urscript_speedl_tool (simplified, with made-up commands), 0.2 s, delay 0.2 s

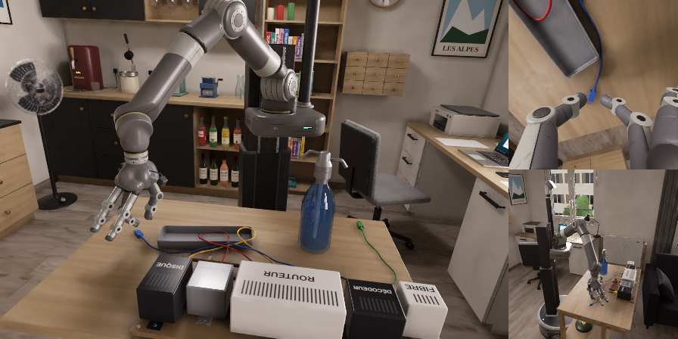R -309 475 817, -2 100 3, -54 1 -84, 22, tips 0 -24 176, 30 122 159, 0 22 178, -30 124 157. Base. Camera 1354, 1 36 93, 100 -4 0

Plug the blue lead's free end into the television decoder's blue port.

speedl(in_tool([-0.010, 0.003, 0.023, 0.00, 0.00, 0.00]), a=5)
rq_move(217)
set_thumb([0.000, 0.000, 0.000])
set_index([0.000, 0.000, 0.000])
set_middle([0.000, 0.000, 0.000])
set_ring([0.000, 0.000, 0.000])
set_base([0.000, 0.000, 0.00])
